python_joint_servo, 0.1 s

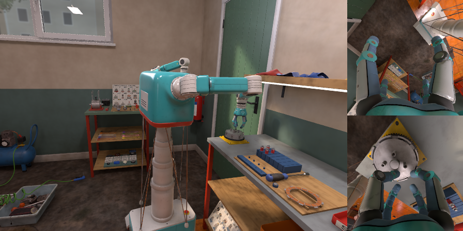R joints 87 38 -90 84 -85 74 -24, 502 -133 118, -1 0 -100, -8 -100 0, 34, tips 0 -24 123, 23 0 123, 0 24 123, -23 0 123. L joints 52 93 -20 129 -65 106 -34, 299 363 330, 0 0 -100, 0 -100 0, 126, tips 0 73 123, 73 0 123, 0 -73 123, -73 0 123. Torso joints 469. Base. Camera -366 -1096 482, 36 90 -24, 93 -36 3
right.servo_j([1.524, 0.670, -1.563, 1.463, -1.483, 1.288, -0.411])
right.gripper.move(0.034)
right.move_thumb(0.000, -0.024, 0.123)
right.move_index(0.023, 0.000, 0.123)
right.move_middle(0.000, 0.024, 0.123)
right.move_ring(-0.023, 0.000, 0.123)
left.servo_j([0.915, 1.626, -0.354, 2.257, -1.128, 1.852, -0.588])
left.gripper.move(0.126)
left.move_thumb(0.000, 0.073, 0.123)
left.move_index(0.073, 0.000, 0.123)
left.move_middle(0.000, -0.073, 0.123)
left.move_ring(-0.073, 0.000, 0.123)
torso.move(0.469)
base.move(0.000, 0.000, 0.000)

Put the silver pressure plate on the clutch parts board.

right.servo_j([1.535, 0.599, -1.556, 1.417, -1.482, 1.292, -0.356])
right.move_index(0.024, 0.000, 0.123)
left.servo_j([0.917, 1.625, -0.354, 2.258, -1.128, 1.852, -0.586])
